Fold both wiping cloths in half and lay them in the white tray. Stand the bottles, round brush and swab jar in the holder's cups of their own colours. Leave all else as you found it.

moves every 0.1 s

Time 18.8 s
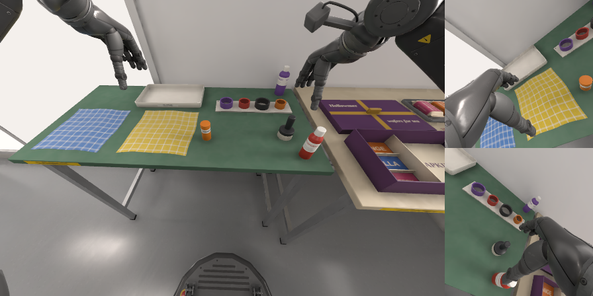C550 R558553343500600500504500600096t515488623i521606624m504606625r487607622l472604602e614541277 L442542349500600500496500400096t515512623i521394624m504394625r487393622l472396602e388534283

R500499499 L500499499
hold
Li501500500r500511501l500502501
Li502500500m501500500r500542494l502524507
Li502500500m502500500r502563467l506554496
Lr503551448l507561468
Lr502523457l505538455
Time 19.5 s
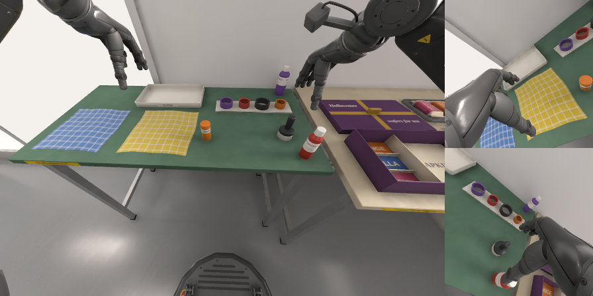C550 R558553343500600500504500600096t515488623i521606624m504606625r487607622l472604602e614541277 L442542349500600500496500400096t515512623i523395624m505394625r488450602l476438605e388534283

Ll501510466
Ll500499484
Lr500500498
Lr500499496l501500496
Ri501500500r500489501l500498501
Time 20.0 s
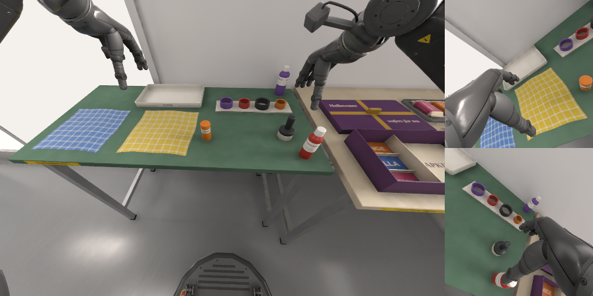C550 R558553343500600500504500600096t515488623i521606624m504606625r487607622l472604602e614541277 L442542349500600500496500400096t515512623i523394624m506394625r490460569l479461560e388534283

Ri502500500m501500500r500458494l502476507 Lr500500498
Ri502500500m502500500r502437467l506446496 Lr500500499
Rm502500500r503450448l507439468
Rr502477457l505462455
Rl501489465
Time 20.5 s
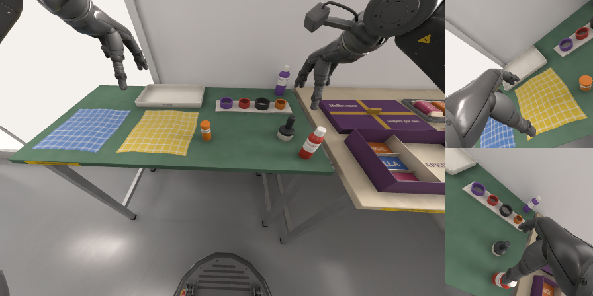C550 R558553343500600500504500600096t515488623i523606624m506606625r490540575l479538577e614541277 L442542349500600500496500400096t515512623i523394624m506394625r490460566l479461559e388534283

Rl500500486
Ri500498501r500501495l500501494 Li501502501
R496505496t500506501i500492501m500494500 L508504497t500494501i501508501m500506500
R490516490501499500500t500511501m500488500 L521512496500502500500t500489501i500507501m500512500
R484528485t500508501m500488500 L534520494501503500500t500492501i500505500m500511500
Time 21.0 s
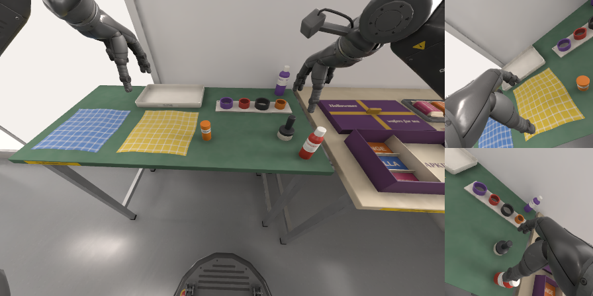C550 R556556341500600500503500600090t515494624i523598626m506600625r490540566l478539560e615543277 L446544348500600500496500400091t515506624i524402626m506400625r490460566l479461559e389535284

R480535482501498500500t500506500i501496500m500495500 L543525493501503500500t500494500i500504500m500505500
R478538481t500505501m500498500l501500499 L547529492500504500500t500499500i500502500
R477538480500498500500t500517501i500491501m500493500r500500497l501500498 L548529492500504500500t500490501i500504501m500504500r500500499e519507517
R479533482500498500500t500503500i500499500m500498500r500500499l501500500 L548529492500504500500t500499500i500502500m500501500e521505517
R484525486t500510500i499495500m500494500r500500498l500500499 L547529492501504500500t500492500i500503500m500504500
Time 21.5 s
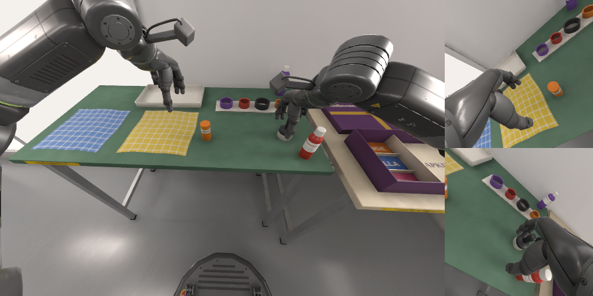C550 R545574333500600501500499600067t515508625i524591626m506590625r490540565l479539559e615550278 L469559345500600500489500401075t515497625i524406626m506407625r490460566l479461559e398538292

R491515491500499501500t500492499i500503499m500503500r500500501l500500501 L547529492501504499500t500503499i500500499m500499500
Rr500500501 L546528492501503499500t500503500
L541525493500503500500
Ri500501500 L532519494500503500500
L519511496
